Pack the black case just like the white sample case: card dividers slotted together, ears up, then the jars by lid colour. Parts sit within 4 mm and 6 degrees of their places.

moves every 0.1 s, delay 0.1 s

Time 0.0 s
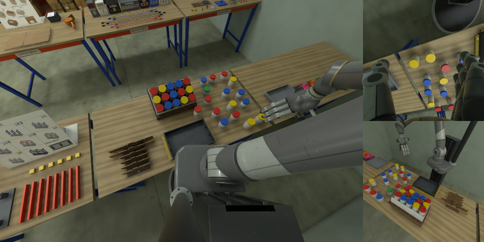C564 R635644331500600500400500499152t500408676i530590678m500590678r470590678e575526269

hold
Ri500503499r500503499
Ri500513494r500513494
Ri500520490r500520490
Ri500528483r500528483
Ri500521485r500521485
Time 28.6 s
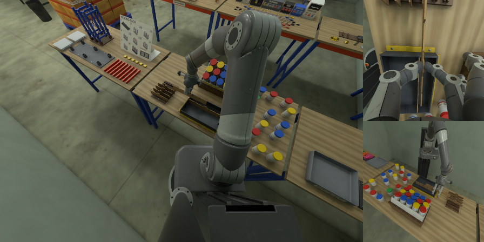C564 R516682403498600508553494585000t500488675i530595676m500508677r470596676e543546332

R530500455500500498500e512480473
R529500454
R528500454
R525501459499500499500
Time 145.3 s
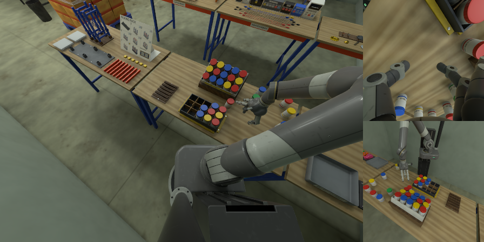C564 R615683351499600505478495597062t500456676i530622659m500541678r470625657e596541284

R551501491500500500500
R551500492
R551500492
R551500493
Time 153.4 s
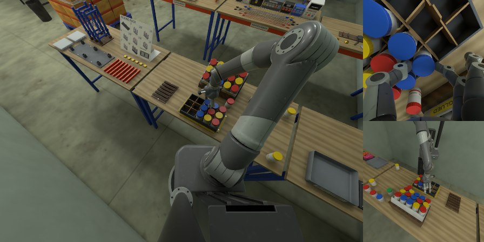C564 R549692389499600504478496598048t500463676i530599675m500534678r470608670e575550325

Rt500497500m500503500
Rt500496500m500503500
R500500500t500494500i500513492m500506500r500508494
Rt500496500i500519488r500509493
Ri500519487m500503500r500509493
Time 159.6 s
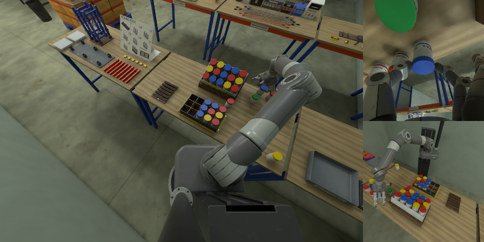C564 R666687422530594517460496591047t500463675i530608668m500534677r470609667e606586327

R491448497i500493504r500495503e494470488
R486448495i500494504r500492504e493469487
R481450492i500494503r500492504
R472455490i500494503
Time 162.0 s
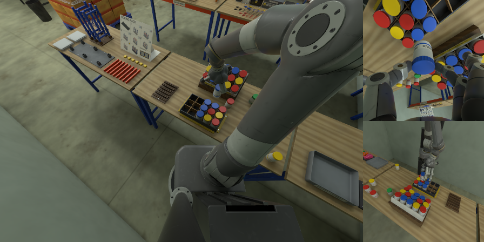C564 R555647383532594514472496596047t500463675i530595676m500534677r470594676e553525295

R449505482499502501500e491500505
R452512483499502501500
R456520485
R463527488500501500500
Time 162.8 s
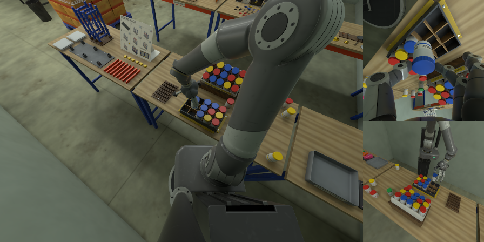C564 R520664371533593512476496597047t500463675i530595676m500534677r470594676e545530310

R498513499
R500506500e504504506
hold
R501501500
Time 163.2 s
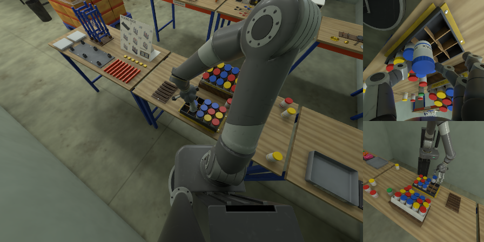C564 R519671371533594512477496597047t500463675i530595676m500534677r470594676e546534316

R500500500
hold
hold
R500504500
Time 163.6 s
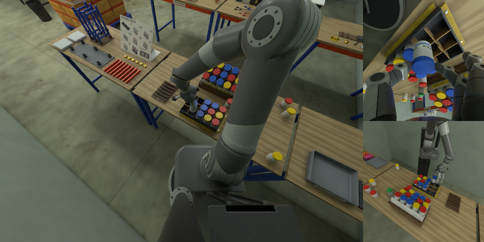C564 R519671371533594512477496597047t500463675i530595676m500534677r470594676e546534317

R500508500
R500511500
R500513500
R500515500
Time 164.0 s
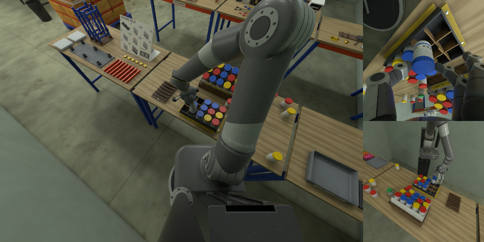C564 R519675371533594512476496597047t500463675i530595676m500534677r470594676e546536319

R500516500
R499517500
R500518500
R500520500
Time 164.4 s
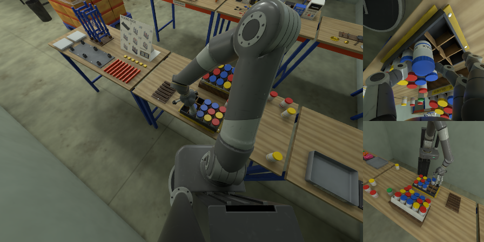C564 R519682371533594512477496597047t500463675i530595676m500534677r470594676e545540325

R500521499
R500517499
R500512500t500515497m500477494
R500506500t500505499m500492498
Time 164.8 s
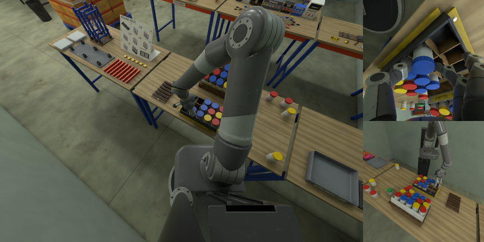C564 R519691371533594512477496597047t500463675i530595676m500534677r470594676e543545331

Rt500499500m500501500
R500500500t500498500m500502500
Rt500497500m500503500
Rt500496500m500503500
Rt500494500i500514493m500505500r500514493
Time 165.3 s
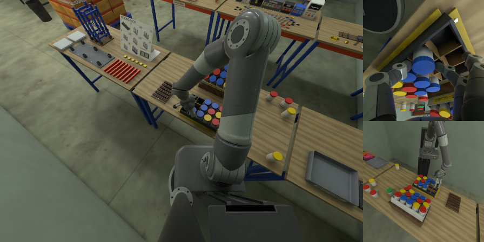C564 R519693371533594512476496597052t500461676i530595676m500537678r470594676e543546332

Ri500520489r500520489
Rt500497500i500522486
R500499500i500516489r500515490
R500494500i500511492r500512491
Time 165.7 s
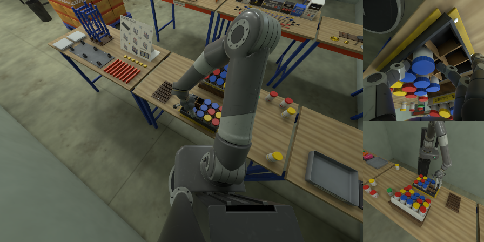C564 R519693371533594512476496597062t500456676i530613666m500541678r470611667e543546332

R501488499500499500500i500506495r500509493e507494492
R508483499499496501500r500505495e511489486
R518481500499493501500i500502498e513483479
R530485500500490501500e518483476
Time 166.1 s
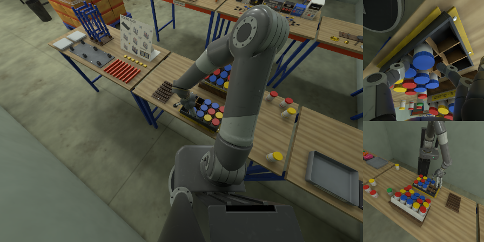C564 R520688371532594513474496596062t500456676i530623658m500541678r470623658e546543328

R542491500500488501500r500502499
R548496501499487501500
R549499501499487501500
R549500503499486502500r500499501
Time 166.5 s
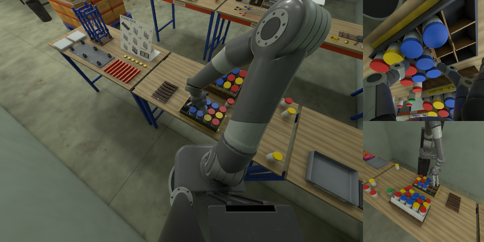C564 R537683371528595517457496590062t500456676i530625657m500541678r470626656e554536317

R549500506499485502500
R550500509499485501500
R548500513499485501500e530503488
R547500516499485501500e534508490
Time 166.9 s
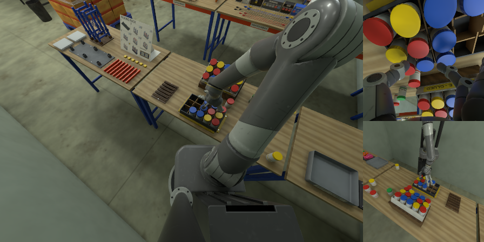C564 R559683374521596521437496578062t500456676i530625657m500541678r470625657e564534310

R547500519500485501500e535511492
R545500522500487501500e536514494
R543500523499489500500e536518495
R538502521499489500500
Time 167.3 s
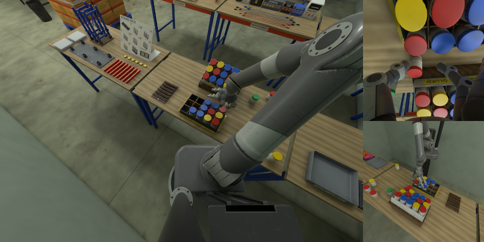C564 R580684383514596524421496562062t500456676i530625657m500541678r470625657e581539306

R533504518500489501500
R523505513500490501500
R513505507500492500500
R505503503
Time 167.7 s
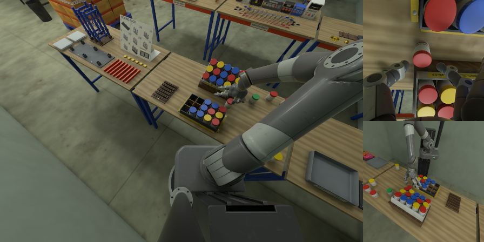C564 R594685390508597524412495548062t500456676i530625657m500541678r470625657e595548304

hold
hold
R500500500
R500501500
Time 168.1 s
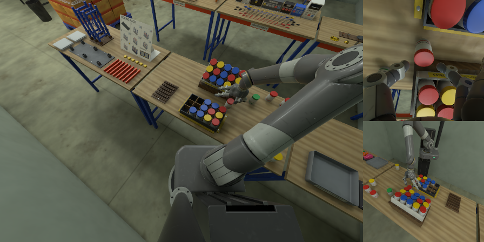C564 R595686391508597525411496545062t500456676i530625657m500541678r470625657e596549304

R499504501500499500500
R499508502
R499513502
R500515502t500504500m500496500
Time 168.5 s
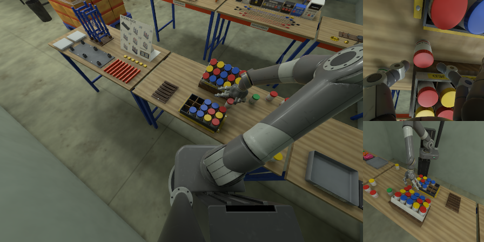C564 R595688392507597525410496544062t500456676i530625657m500541678r470625657e597550306

R500513501t500507500m500495500
R500510500t500505499i500498502m500493499r500499501
Rt500502500i500501500m500498500r500499500
R500501500t500504501m500496501
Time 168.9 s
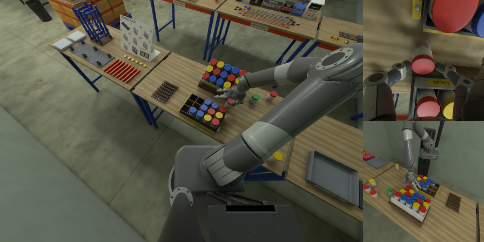C564 R595694392507597525410496544053t500460675i530624657m500537677r470625657e597553309

Rt500499501r500501499
Rm500496500
Rt500507499i500499501m500491498r500503497
Rt500515496i500495504m500480494r500498501
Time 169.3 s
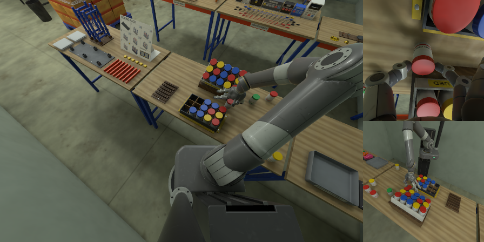C564 R595694392508597525410496544051t500460676i530624657m500535678r470621660e597553310

R500499500t500521494i500492507m500472490r500494505
R500493500i500492507r500493505
R498484500t500521494i500492506m500471490r500495504
R494471499i500492506r500496503
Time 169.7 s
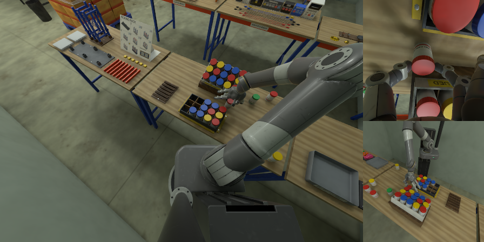C564 R595693392508597525410496544047t500463675i530618663m500533678r470613667e597553309

R489462498500501500500t500520495i500493505e491480481
R482462497500503500500i500493505r500499500e486479484
R476468497499507500500i500496502
R470475498499512500500
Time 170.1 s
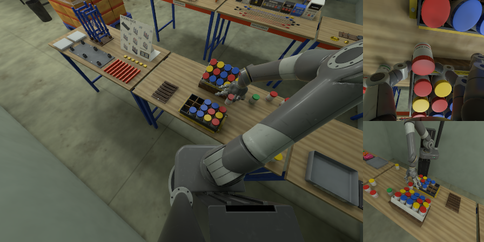C564 R590679391508596525411496546047t500463675i530609670m500533678r470608670e592545302

R465482497500516500500i500501499r500495503
R461489496500518500500i500504497r500493504
R456493495499518500500
R453496495499518500500e472493511
